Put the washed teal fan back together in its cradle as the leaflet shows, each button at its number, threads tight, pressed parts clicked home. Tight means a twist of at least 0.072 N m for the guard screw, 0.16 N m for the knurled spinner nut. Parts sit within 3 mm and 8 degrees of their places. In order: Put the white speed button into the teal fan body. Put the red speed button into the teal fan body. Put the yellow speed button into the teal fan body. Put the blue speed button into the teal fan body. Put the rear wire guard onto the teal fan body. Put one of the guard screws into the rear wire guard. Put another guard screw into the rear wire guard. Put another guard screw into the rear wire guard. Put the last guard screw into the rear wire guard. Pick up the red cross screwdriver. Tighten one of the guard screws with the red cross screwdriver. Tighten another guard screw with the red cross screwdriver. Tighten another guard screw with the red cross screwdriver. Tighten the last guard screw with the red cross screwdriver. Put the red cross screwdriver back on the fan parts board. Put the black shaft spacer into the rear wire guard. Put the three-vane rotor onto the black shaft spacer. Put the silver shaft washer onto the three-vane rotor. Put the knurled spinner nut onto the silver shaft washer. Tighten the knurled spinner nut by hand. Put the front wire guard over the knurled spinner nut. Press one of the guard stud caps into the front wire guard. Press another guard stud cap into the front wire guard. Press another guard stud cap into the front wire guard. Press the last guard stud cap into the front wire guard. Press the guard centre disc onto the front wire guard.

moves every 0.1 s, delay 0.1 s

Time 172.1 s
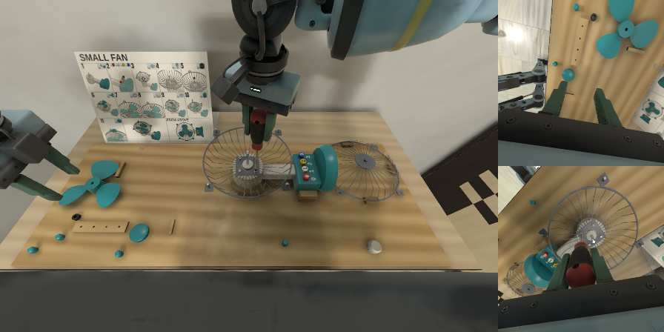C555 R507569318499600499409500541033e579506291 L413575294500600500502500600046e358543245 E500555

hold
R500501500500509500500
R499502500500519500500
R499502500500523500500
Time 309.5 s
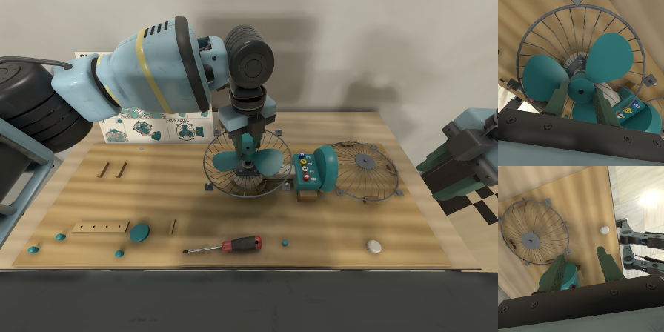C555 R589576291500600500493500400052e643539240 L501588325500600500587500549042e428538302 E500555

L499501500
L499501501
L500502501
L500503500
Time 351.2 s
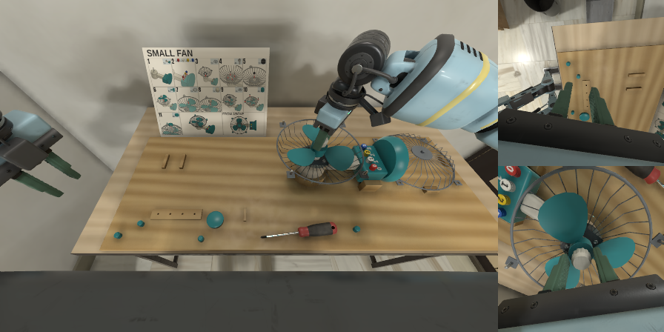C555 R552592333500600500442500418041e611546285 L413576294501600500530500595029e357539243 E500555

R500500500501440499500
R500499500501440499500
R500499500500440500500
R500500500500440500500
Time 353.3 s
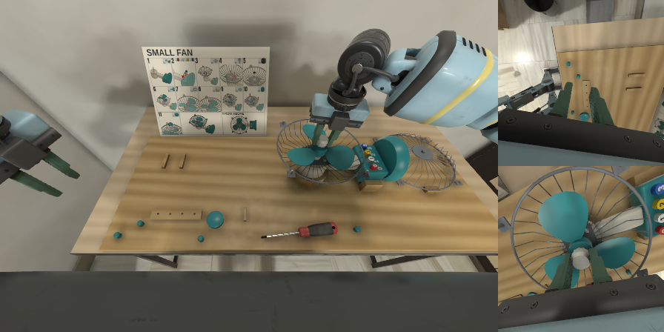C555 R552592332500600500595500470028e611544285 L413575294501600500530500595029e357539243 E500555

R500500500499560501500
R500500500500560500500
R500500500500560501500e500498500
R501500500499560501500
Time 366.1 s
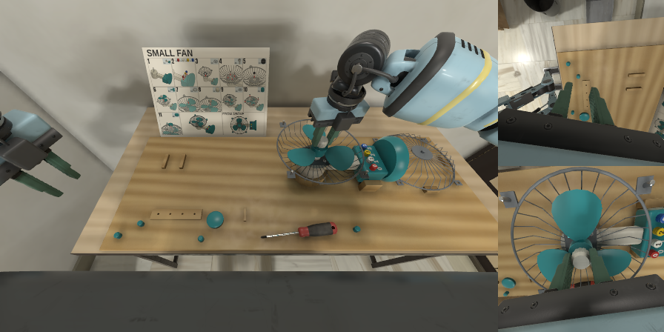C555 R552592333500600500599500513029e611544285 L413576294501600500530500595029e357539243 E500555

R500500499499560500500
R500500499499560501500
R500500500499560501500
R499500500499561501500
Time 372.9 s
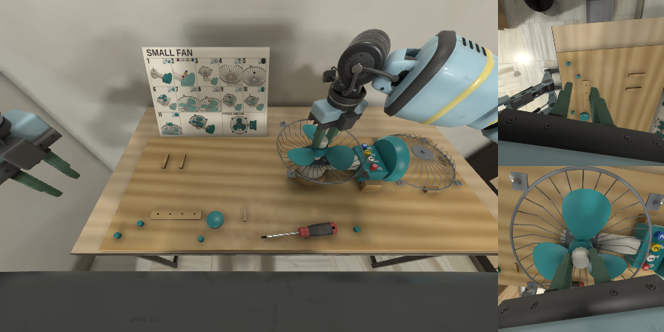C555 R552592332500600500594500534029e611543285 L413575294501600500530500595029e357539243 E500555

R500499500499560501500
R500499500500561501500
R500499500500560501500
R500499500500560501500e500498500
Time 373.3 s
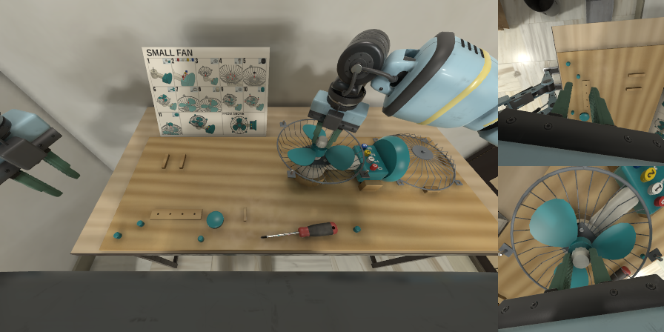C555 R552592333501600500580499440029e611544285 L413576294501600500530500595029e357539243 E500555

R500499500500560501500
R500499500500560501500
R500498500500560501500
R500498500500561501500
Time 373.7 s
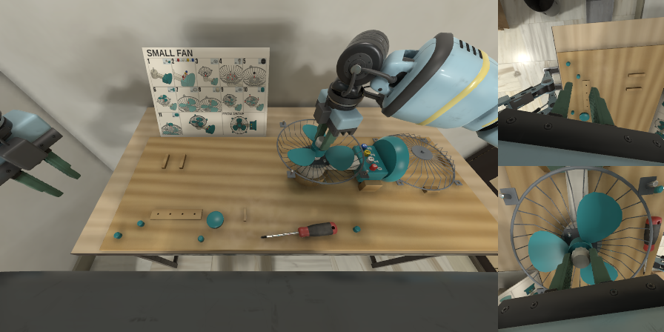C555 R552592333501600500515500401029e611545285 L413576294501600500530500595029e357539243 E500555

R500499500500560501500
R500499500500560501500e502497499
R500499500500560500500
R500499500500560500500
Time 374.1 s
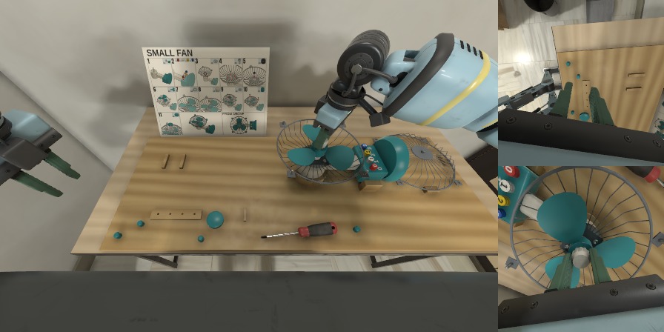C555 R552592333500600500425500434029e611545285 L413576294501600500530500595029e357539243 E500555

R500499500500560501500
R500499500500560501500
R500499500500560501500
R500499500500561501500
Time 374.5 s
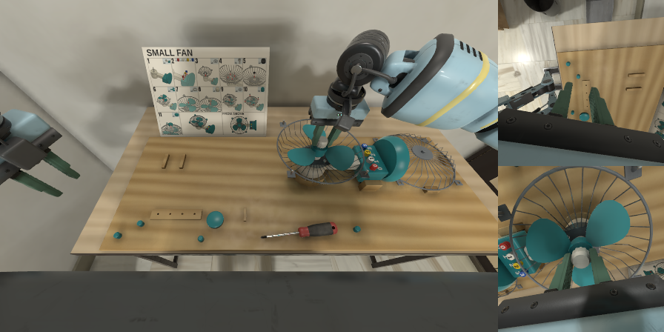C555 R552592333501600500401501516029e611546285 L413576294501600500530500595029e357539243 E500555

R500500500500490500500
hold
hold
hold
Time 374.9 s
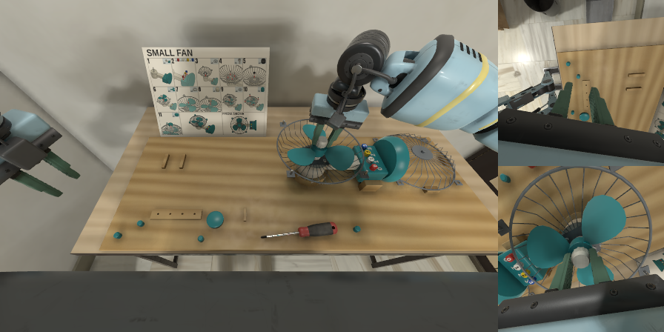C555 R552592333500600500403500524028e611546285 L413576294501600500530500595029e357539243 E500555

hold
R500500500500507500500
R500500500500514500500
R500500500500511500500
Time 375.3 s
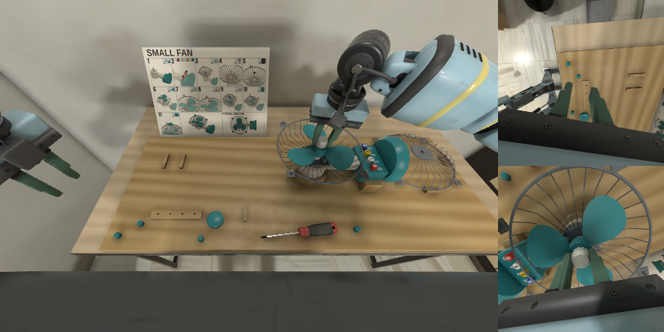C555 R552592333500600500403500525028e611546285 L413576294501600500530500595029e357539243 E500555

R500500500499505500500
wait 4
R500501500
hold
hold
R500501500500508500500
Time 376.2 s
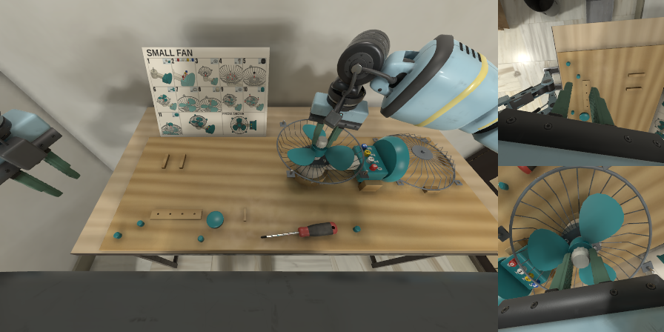C555 R552592333500600500405500531028e611547285 L413576294501600500530500595029e357539243 E500555

R500501500500515499500
R500501500500512499500
hold
hold
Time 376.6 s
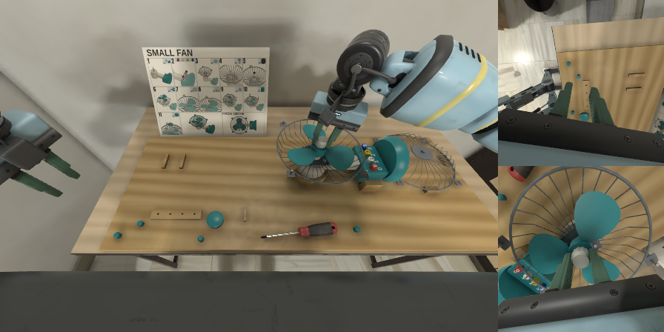C555 R552592333500600500410500544028e611547285 L413576294501600500530500595029e357539243 E500555

R500501499500501500515
hold
hold
hold
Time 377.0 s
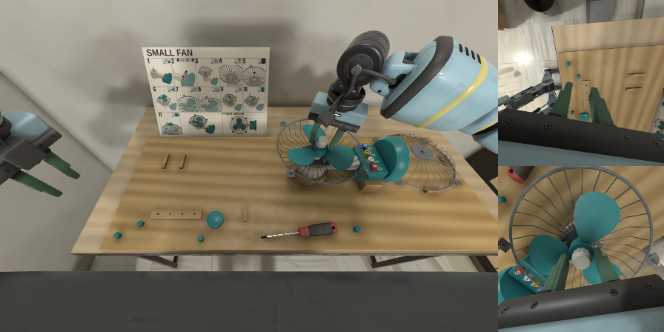C555 R552593332500600500410500544043e611547285 L413576294501600500530500595029e357539243 E500555

hold
hold
R500490500
R503481501500500500483
R516477502500501500500
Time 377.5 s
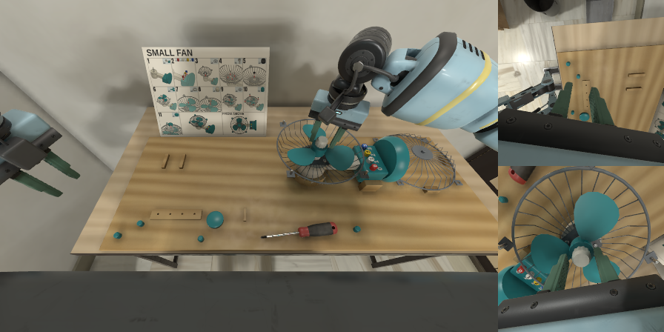C555 R552590333500600500411500545043e611546285 L413576294501600500530500595029e357539243 E500555

R532481503500503500500
R546490505500505500500e524491482
R554499505500506500500
R558503506500506500500
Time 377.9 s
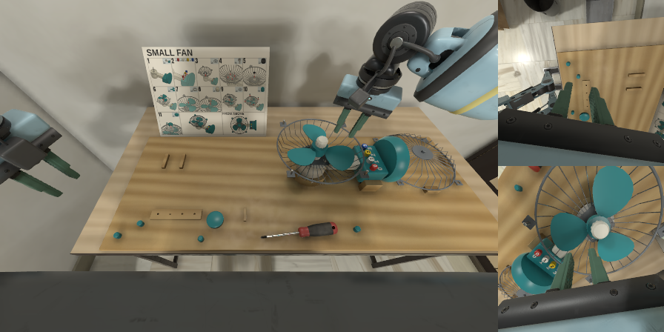C555 R567583334500600500413500550026e617542280 L413575294501600500530500595029e357539243 E500555

R558504506500506500500
R558505506500506500500
R558504506500506500500
R557504506500505500500
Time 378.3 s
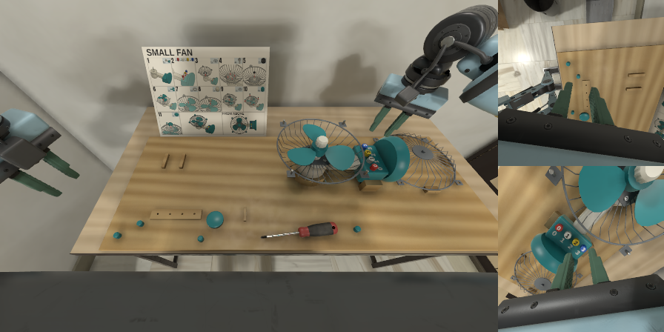C555 R592585336500600500418500557026e627542270 L413575294501600500530500595029e357539243 E500555

R557505506500505500500
R557508506500506499500
R556511506500506499500
R553517506500506500500e503500495
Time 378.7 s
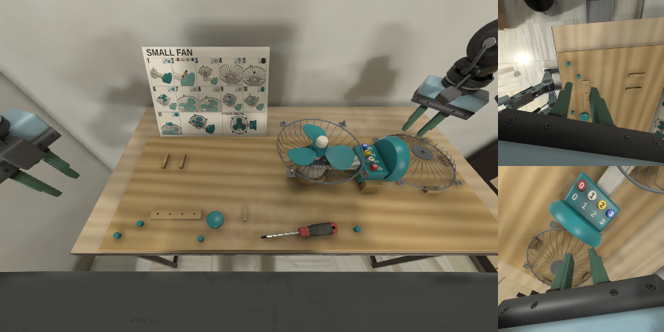C555 R617588338500600499423500564026e631543264 L413575294501600500530500595029e357539243 E500555

R549522505501505500500
R541523504501504499500
R534521503500504499500
R526516503
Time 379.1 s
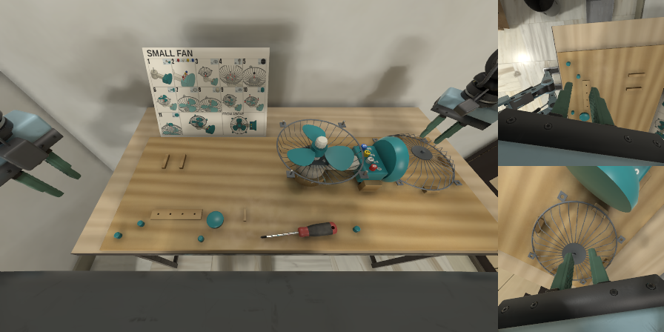C555 R636597340500600500428500569026e632545263 L413576294501600500530500595029e357539243 E500555

R520512503500502500500
R511506502
hold
hold
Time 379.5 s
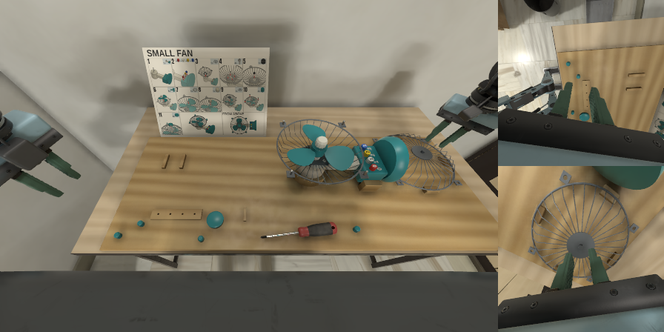C555 R643601340500600499429500571026e631546265 L413576294501600500530500595029e357539243 E500555

hold
R501508500
R502515501
R502520501501499500500
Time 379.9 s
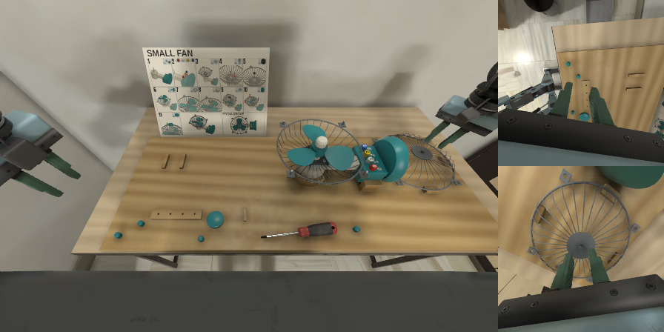C555 R644604340500600499429500571026e631547265 L413576294501600500530500595029e357539243 E500555

R501521501
R501519500
R500514500
R500508500
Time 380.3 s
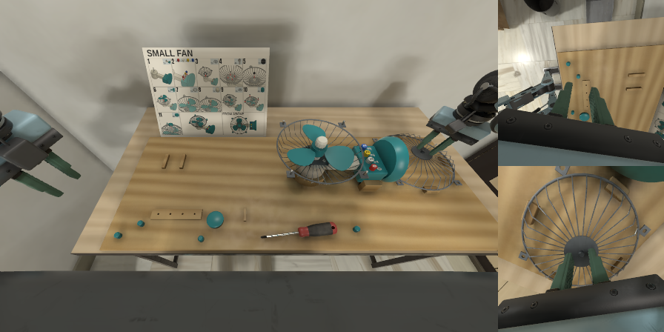C555 R644611341500600500429500570026e630550265 L413576294501600500530500595029e357539243 E500555

hold
hold
R500500500500500500474
hold
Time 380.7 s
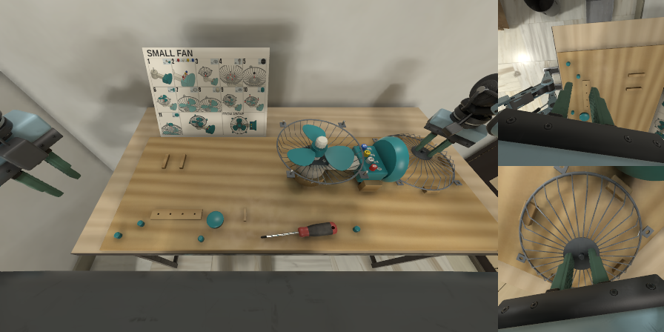C555 R644613341500600500429500570023e630551265 L413576294501600500530500595029e357539243 E500555

hold
hold
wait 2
R500490500
R499479500
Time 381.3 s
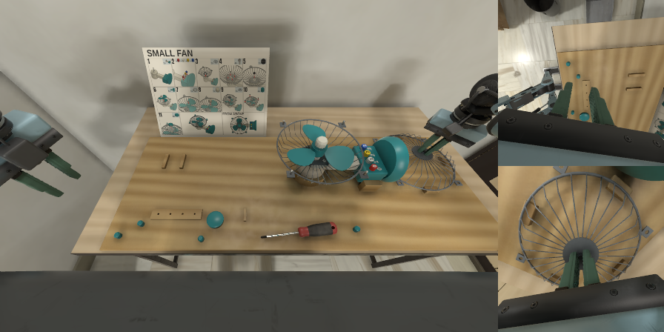C555 R644613341500600500429500570009e630551265 L413576294501600500530500595029e357539243 E500555

R498466500
R497459499
R495453499
R493452499
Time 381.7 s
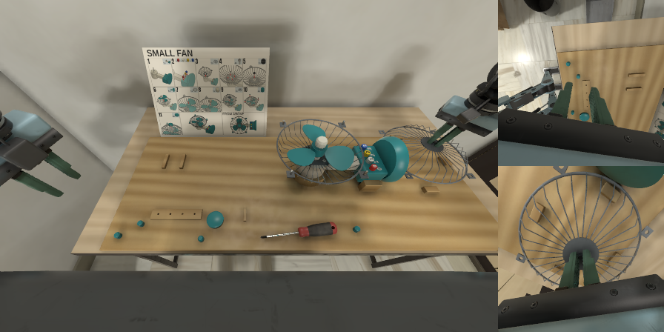C555 R644600341500600501429500570009e631546264 L413576294501600500530500595029e357539243 E500555

R488453499
R482457498
R470469497
R459483495
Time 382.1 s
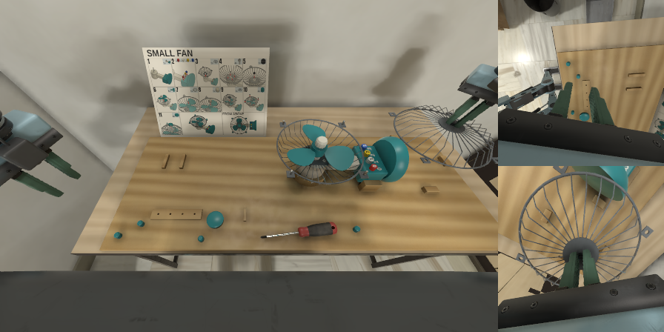C555 R640583340500600501429500570009e631540265 L413576294501600500530500595029e357539243 E500555

R453492495e501498498
R451495495e499499501
R451497495e497499504
R451497495
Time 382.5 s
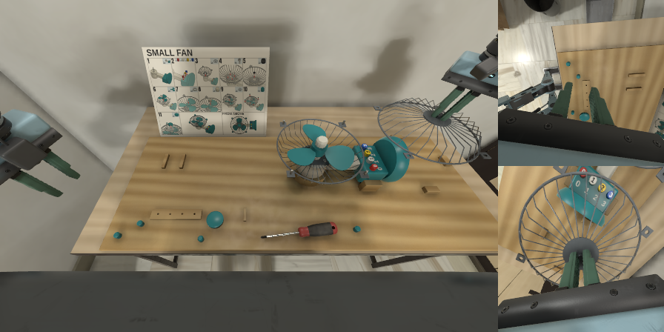C555 R620575338501600501429500570009e631538264 L413576294501600500530500595029e357539243 E500555

R452497495
R451497495
R451497494
R452497494
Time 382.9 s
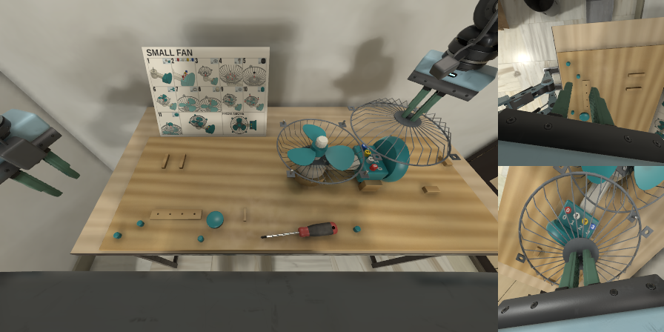C555 R601574337500600501429500570009e628538268 L413575294501600500530500595029e357539243 E500555

R451497495
R451497495
R451498495
R452500495e481492517
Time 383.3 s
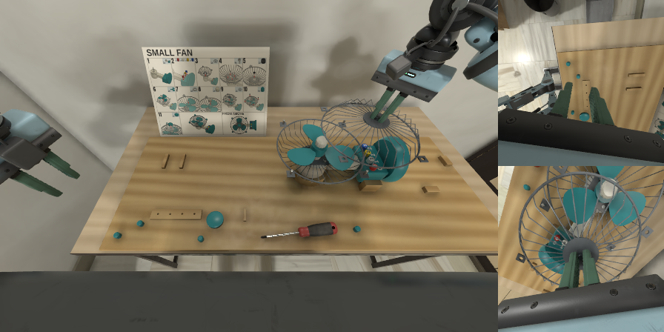C555 R577573335500600501429500570009e622538275 L413575294501600500530500595029e357539243 E500555

R454501495e483487514
R459500496501500500500e483490513
R467500496
R476500497
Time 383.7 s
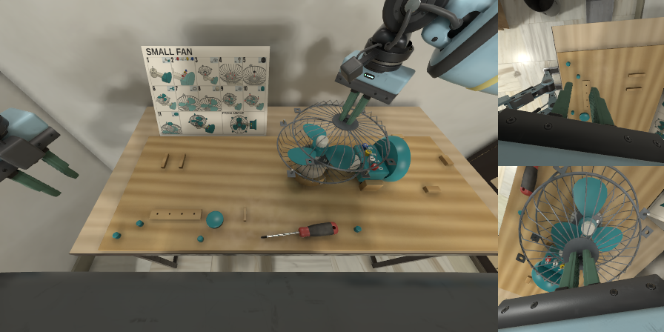C555 R558572333500600501429499570009e614534282 L413575294501600500530500595029e357539243 E500555

R487502499
R496500500
hold
hold
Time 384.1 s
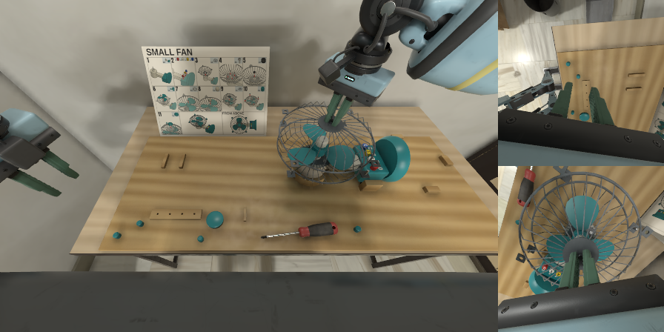C555 R551573332500600502429499570009e610534285 L413575294501600500530500595029e357539243 E500555

hold
hold
R500507500
R501513501
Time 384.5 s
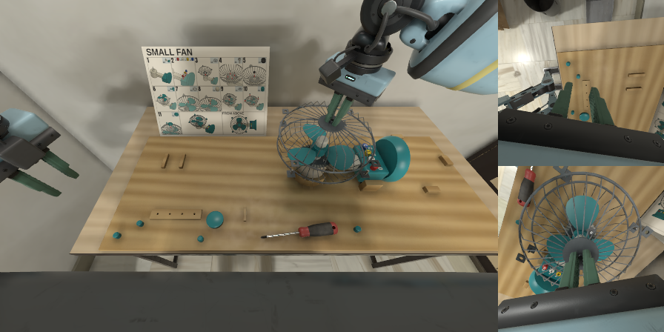C555 R551573332500600502429499570009e610534285 L413575294501600500530500595029e357539243 E500555

R501515501
R501512500
R500507500
hold
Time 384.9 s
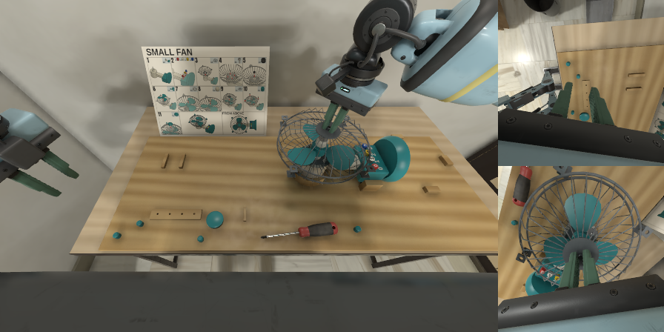C555 R552579332500600502429499570009e611537285 L413575294501600500530500595029e357539243 E500555

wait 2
R500501500
R500503500
R500505500
R500505500
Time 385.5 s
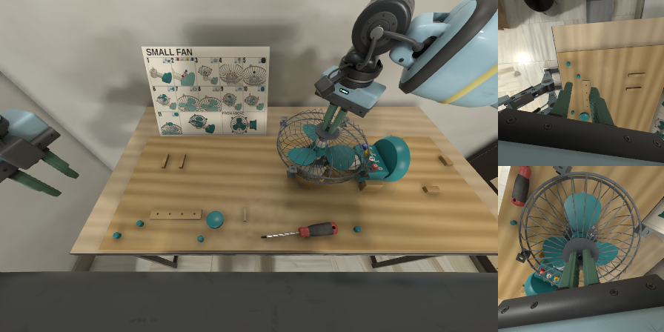C555 R552579332500600502429499570009e611537285 L413575294501600500530500595029e357539243 E500555

R500506500
R500506500
R500505500
R500505500500501500500
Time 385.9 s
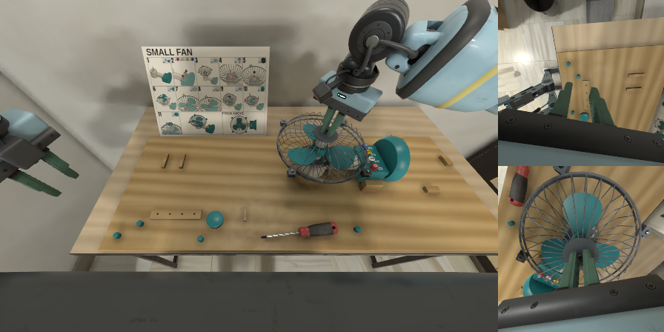C555 R552582332500600502429499570009e611539285 L413575294501600500530500595029e357539243 E500555

R500505500
R500505500
hold
R500500500
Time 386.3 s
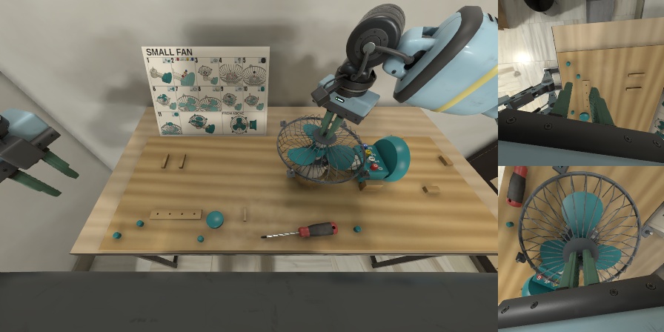C555 R552584333500600502430499571009e611539285 L413575294501600500530500595029e357539243 E500555

hold
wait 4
R500500500500500500515
hold
hold
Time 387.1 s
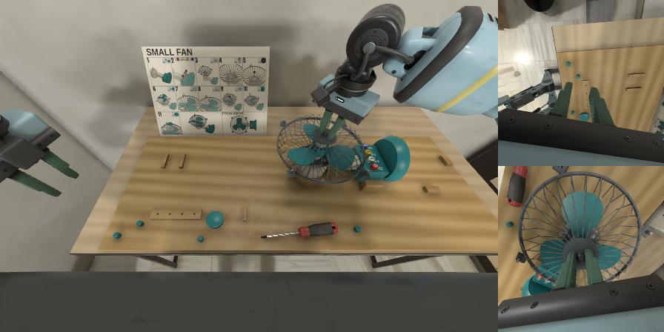C555 R552584332500600502430499571023e611539285 L413575294501600500530500595029e357539243 E500555

hold
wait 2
R500490500 L501513496
R502481498 L502527491
R510478488 L502538487
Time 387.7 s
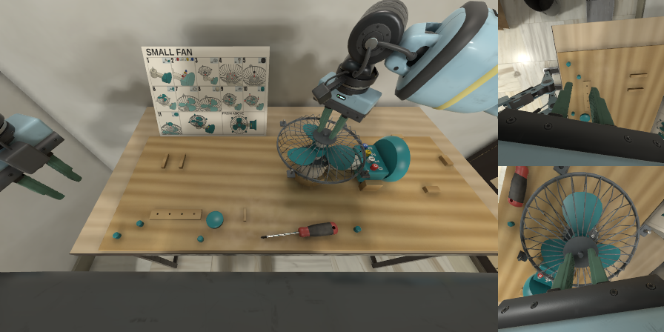C555 R552581332500600502430499571024e611539285 L413579293500600500530500595029e357539242 E500555

R522482476 L502545485
R532490467499500500500 L503547484
R536497462 L503545484
R538500459 L503540486
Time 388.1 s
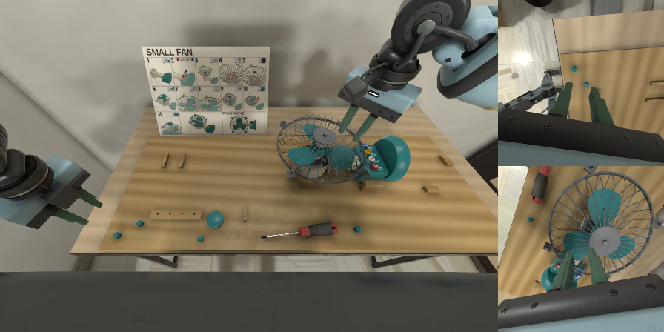C555 R562575321500600501429499571024e620536278 L414598286500600500530500595029e355542236 E500555

R538500459 L502534488
R537500460 L501527491
R535501463498500500500 L501521493
R530501468 L501511496
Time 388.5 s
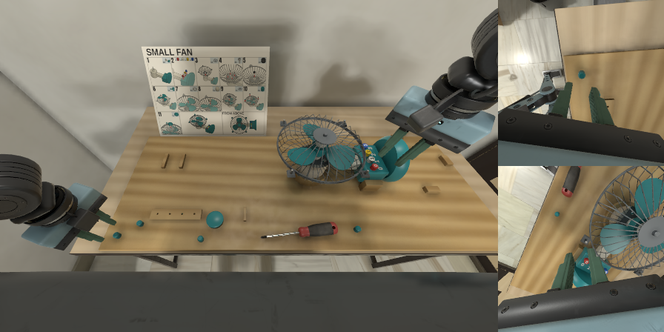C555 R577575304500600501430499571024e634537259 L414612282500600500530500595029e355545234 E500555

R526501472
R520500478
R516500484
R508500491
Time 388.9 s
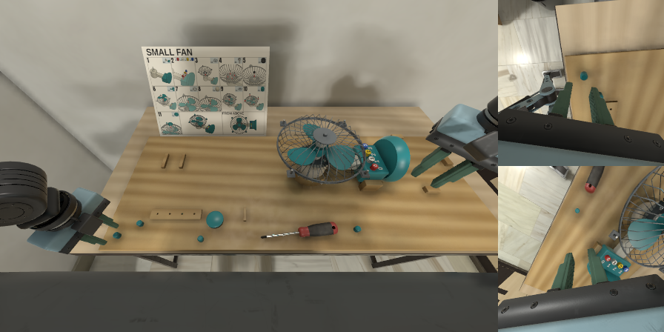C555 R587575293500600500429500571024e642538243 L415613281500600500530500595029e355545234 E500555

hold
R500500500
hold
L499501500
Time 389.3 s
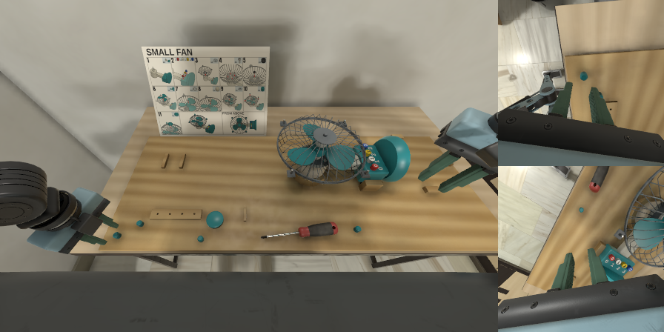C555 R589575291500600500429500571024e643538240 L415613281500600500530500595029e355545233 E500555

L498507502
L496513504
L495518504500500501500
L496519503
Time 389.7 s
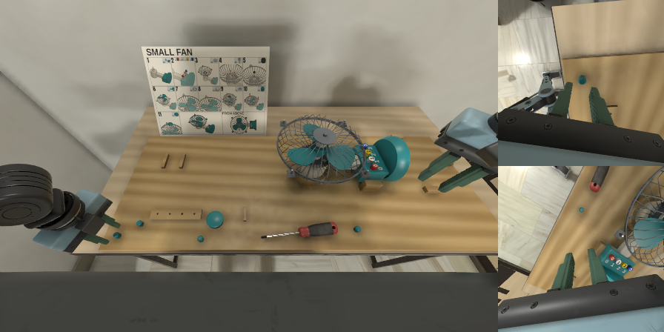C555 R589575291500600500430500571024e643538240 L413617282500600500530500595029e355546234 E500555

L498517501
L499513500
L500507500
hold
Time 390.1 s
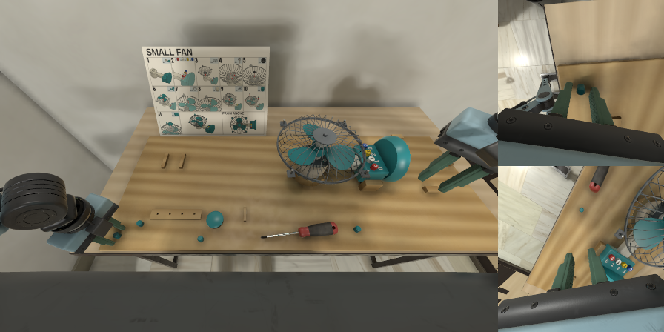C555 R589575291500600500430500571024e643538240 L413624282500600500530500595029e355548235 E500555

hold
L500500500500500500471
hold
hold
hold
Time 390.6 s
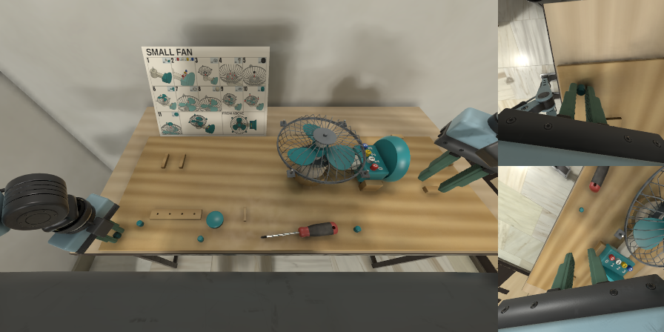C555 R589575291500600500429500571024e643538240 L413624283500600500530500595015e355548235 E500555

hold
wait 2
R495513497500500500507 L500490500
R489527494 L500479501
R484539491 L500467505
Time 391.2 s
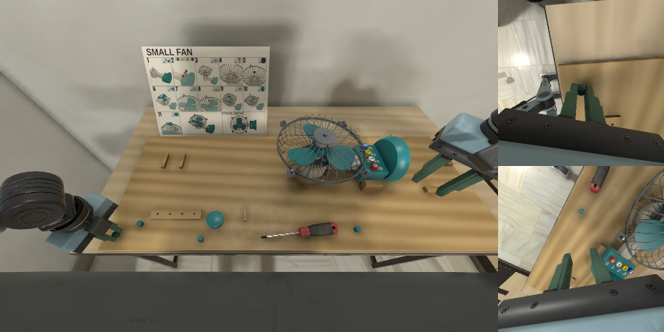C555 R587579290500600499429500571031e643538240 L413621283500600500530500595013e355548235 E500555

R481546490e499508504 L500459509
R480549490 L500452512
R481547490 L500448514e500490508
R483542490 L500448514e502489512
